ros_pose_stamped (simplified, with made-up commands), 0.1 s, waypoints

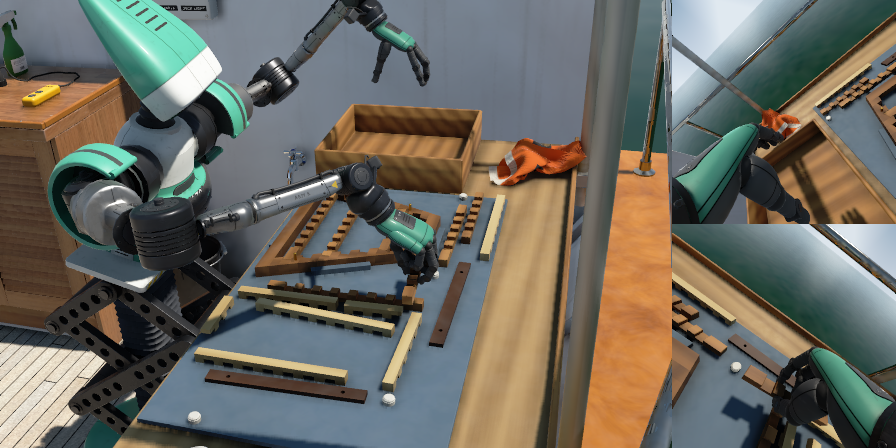R 634 -83 930, -2 11 -99, 100 9 -1, 0, tips 15 33 124, 22 62 125, 6 34 76, -13 62 121, -19 33 63. L 462 473 1101, 0 0 -100, -100 0 0, 96, tips 15 12 123, 21 -106 124, 4 -106 125, -12 -107 122, -28 -104 102. Base. Camera 918 -1235 1677, -31 82 -48, 95 32 -6
right_pose: {position: {x: 0.6338, y: -0.0825, z: 0.9303}, orientation: {x: -0.675, y: -0.736, z: -0.033, w: 0.042}}
right_gripper: {position: 0.0002}
right_thumb: {thumb_x: 0.0154, thumb_y: 0.0329, thumb_z: 0.1241}
right_index: {index_x: 0.0219, index_y: 0.0616, index_z: 0.1248}
right_middle: {middle_x: 0.0056, middle_y: 0.0345, middle_z: 0.0759}
right_ring: {ring_x: -0.0133, ring_y: 0.0622, ring_z: 0.1213}
right_little: {little_x: -0.0187, little_y: 0.0334, little_z: 0.0625}
left_pose: {position: {x: 0.4620, y: 0.4730, z: 1.1009}, orientation: {x: 0.708, y: -0.707, z: -0.001, w: 0.002}}
left_gripper: {position: 0.0960}
left_thumb: {thumb_x: 0.0151, thumb_y: 0.0120, thumb_z: 0.1231}
left_index: {index_x: 0.0211, index_y: -0.1057, index_z: 0.1242}
left_middle: {middle_x: 0.0040, middle_y: -0.1062, middle_z: 0.1253}
left_ring: {ring_x: -0.0125, ring_y: -0.1069, ring_z: 0.1215}
left_little: {little_x: -0.0281, little_y: -0.1044, little_z: 0.1022}
base: {forward: 0.0000, left: 0.0000, turn_left: 0.000}

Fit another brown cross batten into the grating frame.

right_pose: {position: {x: 0.6190, y: -0.0328, z: 0.9301}, orientation: {x: -0.656, y: -0.753, z: -0.034, w: 0.043}}
right_gripper: {position: 0.0000}
right_thumb: {thumb_x: 0.0162, thumb_y: 0.0407, thumb_z: 0.1218}
right_index: {index_x: 0.0206, index_y: 0.0552, index_z: 0.1236}
right_middle: {middle_x: 0.0056, middle_y: 0.0341, middle_z: 0.0765}
right_ring: {ring_x: -0.0132, ring_y: 0.0609, ring_z: 0.1208}
right_little: {little_x: -0.0185, little_y: 0.0332, little_z: 0.0629}
left_pose: {position: {x: 0.4618, y: 0.4726, z: 1.1011}, orientation: {x: 0.707, y: -0.707, z: 0.000, w: 0.000}}
base: {forward: 0.0001, left: -0.0005, turn_left: 0.000}
